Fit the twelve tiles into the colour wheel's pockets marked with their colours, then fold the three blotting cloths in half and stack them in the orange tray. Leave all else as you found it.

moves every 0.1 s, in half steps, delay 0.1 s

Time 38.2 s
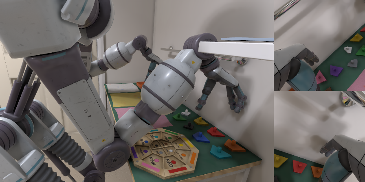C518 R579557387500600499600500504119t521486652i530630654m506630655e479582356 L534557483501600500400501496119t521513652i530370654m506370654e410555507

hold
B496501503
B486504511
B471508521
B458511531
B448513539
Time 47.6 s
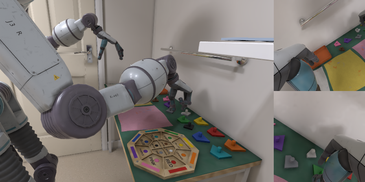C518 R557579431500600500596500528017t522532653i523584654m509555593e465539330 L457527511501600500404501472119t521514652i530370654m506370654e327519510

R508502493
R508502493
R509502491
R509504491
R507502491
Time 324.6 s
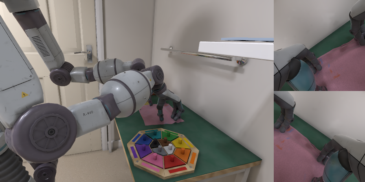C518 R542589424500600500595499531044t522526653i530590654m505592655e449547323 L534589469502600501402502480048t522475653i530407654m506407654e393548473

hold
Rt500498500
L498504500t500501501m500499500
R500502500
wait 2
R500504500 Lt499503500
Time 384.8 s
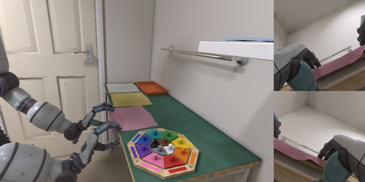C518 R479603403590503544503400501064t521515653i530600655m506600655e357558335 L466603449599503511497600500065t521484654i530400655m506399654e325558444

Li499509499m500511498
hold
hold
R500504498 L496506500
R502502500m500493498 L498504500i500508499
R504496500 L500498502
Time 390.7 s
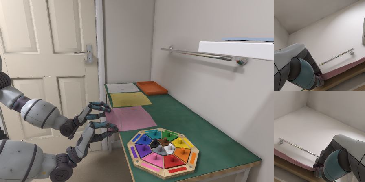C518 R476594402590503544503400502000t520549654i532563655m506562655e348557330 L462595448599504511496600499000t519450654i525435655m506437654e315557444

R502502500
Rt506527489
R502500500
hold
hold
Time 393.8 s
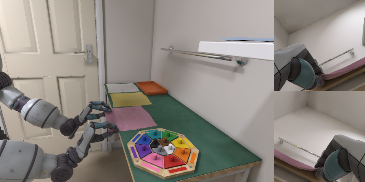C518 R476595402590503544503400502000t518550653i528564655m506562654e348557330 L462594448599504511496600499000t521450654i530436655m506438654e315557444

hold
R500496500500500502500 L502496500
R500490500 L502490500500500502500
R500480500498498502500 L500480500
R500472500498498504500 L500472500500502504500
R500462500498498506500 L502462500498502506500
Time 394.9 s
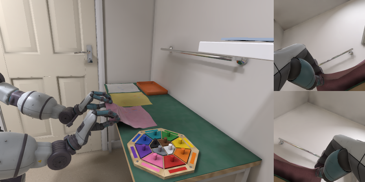C518 R478580402587513547512401506000t518550653i528564655m506562654e340556322 L464580448599513508487599499000t521450654i530436655m506438654e304556446

R525442506491498515500 L525442506499502516500
R527444508491498517500 L527444508499502518500
R529444508491498517500 L529444508499502518500
R529442508491498517500 L527442508497502518500
R527444508489498517500 L527444508498502520500
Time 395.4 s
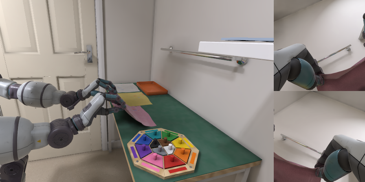C518 R484565404583529547526404514000t518550653i528564655m506562655e338555317 L471565450595529506471596498000t521450654i530436655m506438654e300555448

R529442508489498517500 L529442508500502520500
R531444508491500517500 L531444508499502518500
R533446510491502517500 L531446510497500518500
R533448512491502517500 L535448509497496518500
R535448511491504515500 L537450509499494518500
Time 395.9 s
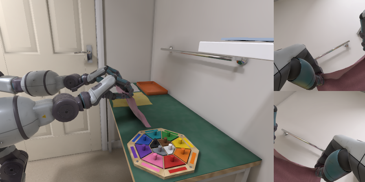C518 R492551406577546544540411523000t518550653i527564655m506563655e344556317 L478551453589546505454589497000t521450654i530435656m506438654e304555448

R539450511493506515500 L539452509499494518500
R541452513493508517500 L541452511497492516500
R541452515491508517500 L541454511497492516500
R541454515491508515500 L541456509497492518500e573502458
R537456513493508515500e548502556 L539456507499492516500e571500481
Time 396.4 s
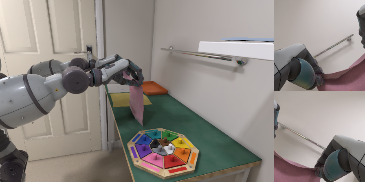C518 R502539409571560536554420526000t518550653i527564655m506563655e353557330 L488539456580560509441580492000t521449654i530435656m506438654e320558437

R535460511493508513500e555498536 L535460509499492514500e564498499
R529468510493506511500e555496512 L529468508499494512500e553498516
R523472508495506508500e552496498 L523472506499496510500e544496525
R514484505496504506500e539496491 L514484503499496508500e528498526
R508488503498502504500e527498488 L508490503e516498521
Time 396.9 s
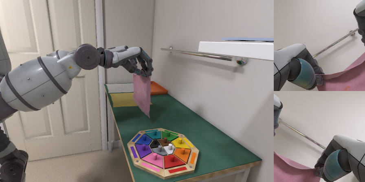C518 R510530412566570528564428527000t519551653i527564655m506563655e367557337 L497530458571570512432572488000t521449654i530435656m506438654e335557438

L504492502e507500514
hold
R500500500
hold
hold
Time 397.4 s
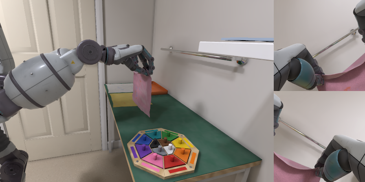C518 R511529412565571527566430527000t519551653i527564655m506563655e371557336 L498529458570571513431571487000t521449654i530435656m506438654e338557441

hold
hold
hold
hold
hold
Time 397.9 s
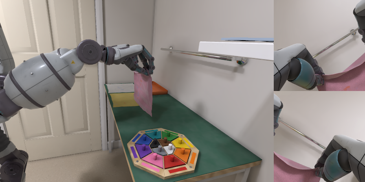C518 R512528412565571527566430527000t519551653i527564655m506563655e371557336 L498529458570571513431571487000t521449654i530435656m506438654e338557441

hold
hold
hold
hold
hold
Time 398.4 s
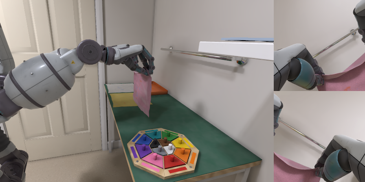C518 R512528412565571527566430527000t519551653i527564655m506563655e371557336 L498529458570571513431571487000t521449654i530435656m506438654e337557441

hold
hold
B500501500
B501505502
B502511504
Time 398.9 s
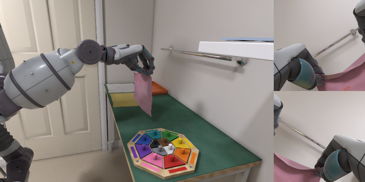C518 R512528412565571527566430527000t519551653i527564655m506563655e371557336 L498529458570571513431571487000t521449654i530435656m506438654e337557441

B504518507
B505524509
B506529511
B506532512
B506534513
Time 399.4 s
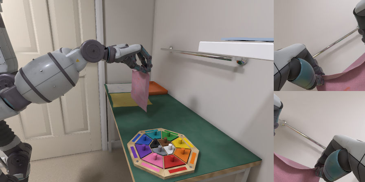C518 R510529427564571529565430528000t518551653i527564655m506563655e371557347 L495529473569571515431571485000t521449654i530435656m506438654e335557451

B506535513
B507535513
B507534512
B506530511
B505526510
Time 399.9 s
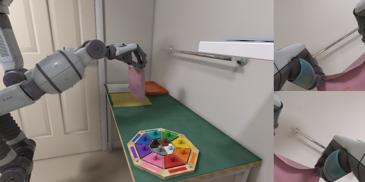C518 R506528454563571532564430532000t518551653i527564655m506563655e371557367 L488529499569571518432571482000t521449654i530435656m506438654e330557470

B504521508
B503515506
B501508503
hold
hold
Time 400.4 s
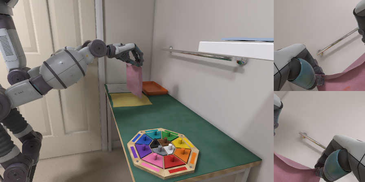C518 R503529469562571533563430533000t518551653i527564655m506563655e370557378 L484529514568571519432571480000t521449654i530435656m506438654e327557480

hold
hold
hold
hold
hold
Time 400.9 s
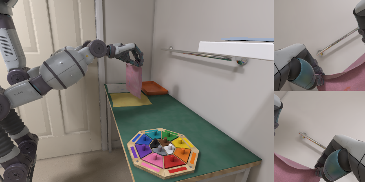C518 R503529468562571533563430533000t518551653i527564655m506563655e370557378 L484529513568571520432571480000t521449654i530435656m506438654e327557480

hold
hold
hold
hold
hold
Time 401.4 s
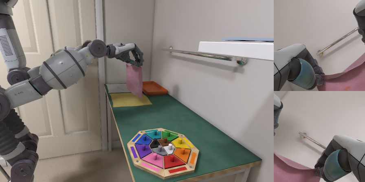C518 R503528468562571533563430533000t518551653i527564655m506563655e370557378 L484529513568571520432571480000t521449654i530435656m506438654e327557480

hold
hold
hold
hold
R500500502e508498493 L502500502e501500512
R502500506e515498489 L502498506e500498524
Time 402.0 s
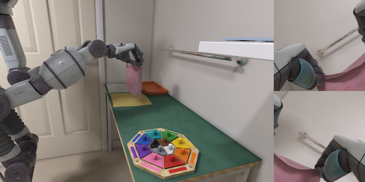C518 R503528468562571533563430533000t518551653i527564655m506563655e370557378 L484529513568571520432571480000t521449654i530435656m506438654e327557480

R505500512498500502500e523496492 L505498514498500502500e503498536
R507498519498500504500e530494496 L508500521498498504500e507496544
R508498527496498504500e542492493 L510498529498498506500e510492557
R511498533496498504500e551490490 L513498535498498506500e514490573
R513500539496498506500e560486493 L517498541496500506500e514484585
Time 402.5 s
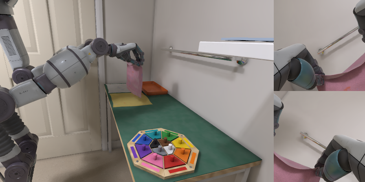C518 R504528472561573533564431534000t518551653i527564655m506563655e377555376 L486528517566572520431569479000t521449654i530435656m506438654e328556490

R515498545497498508500e568484499 L520496549497498508500e519480589
R516494551495498508500e575478504 L520492555497498508500e526478576
R516498553495498508500e575476506 L520498557497498510500e528480558
R518496553495498508500e577472508 L522496556497498510500e532480548
R518494553495496508500e577468510 L522492556497498508500e534478546
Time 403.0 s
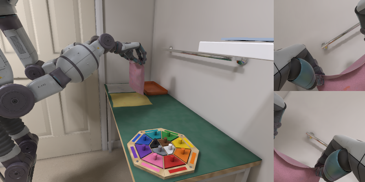C518 R508528484555578530568437538000t518551653i527564655m506563655e395551377 L491528530560578519426563476000t521449654i530435656m506438654e334551509

R518496555495496510500e577466512 L522494556497498508500e531478544
R516496555495498510500e575464514 L520496557497496510500e531478542
R516494555495498508500e573460516 L522494556497496510500
R518496555495498508500e572458519 L522494556497498508500
R518496553495498508500e570454521 L521496559497498508500
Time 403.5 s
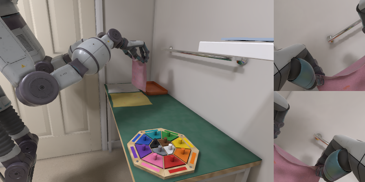C518 R512527499548583527572444542000t518551653i527565655m506563655e414542381 L496527545553583518422556472000t521449654i530435656m506438654e343545521

R518496553497496508500e564454523 L520498557497498510500
R518492555497496508500e553458534 L522494556497496510500
R516496555495498510500e549458538 L522496556497496510500
R516496553495498510500e551454534 L520496555497498508500
R518494547497498508500e541460533 L518494551496498506500
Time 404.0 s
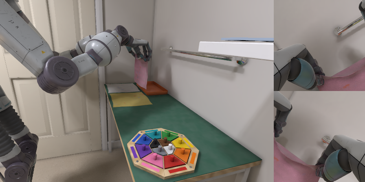C518 R517526513541588524575452546000t518551653i527565655m506563655e430530389 L502526560544588517418547468000t521449654i530435656m506438654e351538531

R515496541496498506500e525472536 L517496543498498506500
R511498535496498504500e515480535 L515496537498498506500
R508494527498498504500 L512496529498498504500
R506496522 L508496523498498504500
R503500514498500502500 L505500514
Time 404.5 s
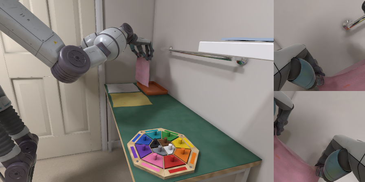C518 R520525524536591522577458548000t518551653i527565655m506564656e437522398 L506525571539591515416542466000t521449654i530435656m506438654e358531537

R503498510 L503498510
hold
L500500502
hold
hold
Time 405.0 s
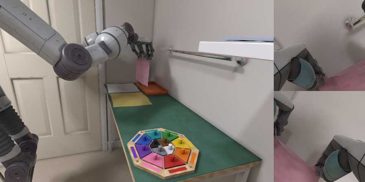C518 R521525526535591521577459549000t518551653i527565655m506564656e438521401 L507525574538591515416541465000t521449654i530435656m506438654e359530538

hold
hold
L500500498
L500500498
hold
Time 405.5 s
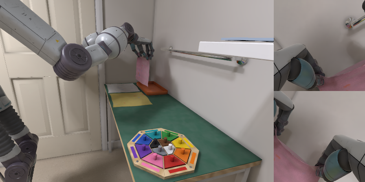C518 R521525526535591521577459549000t518551653i527565655m506564656e438521401 L507525574538591515416541465000t521449654i530435656m506438654e359530538

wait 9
R502502500 L502502500
R502506500500500502500 L504504502
R504510502 L508508503
R506514502 L512512503
R506520502 L518518505500500502500
